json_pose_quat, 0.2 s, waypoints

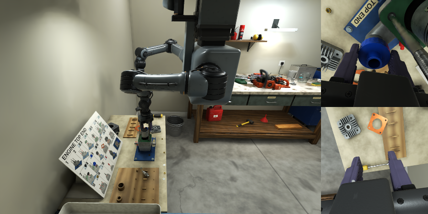R 400 -325 303, -1 26 -97, 100 0 -1, 46. L 341 -88 110, 0 0 -100, 83 56 0, 53. Base. Camera 228 833 772, 1 -89 -46, -100 -2 0
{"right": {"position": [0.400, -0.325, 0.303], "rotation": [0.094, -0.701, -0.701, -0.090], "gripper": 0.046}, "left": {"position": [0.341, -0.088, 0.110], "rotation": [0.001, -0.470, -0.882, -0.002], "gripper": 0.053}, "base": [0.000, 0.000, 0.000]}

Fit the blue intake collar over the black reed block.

{"left": {"rotation": [0.002, -0.666, -0.746, 0.002], "gripper": 0.044}}
